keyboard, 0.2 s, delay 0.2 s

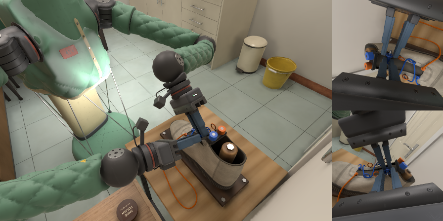R 60 425 285, 88 14 45, 39 -75 -53, 19. L 87 425 307, 44 66 -61, -40 75 52, 7. Camera 582, -3 73 68, 100 4 0

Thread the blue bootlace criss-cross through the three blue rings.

L> x7
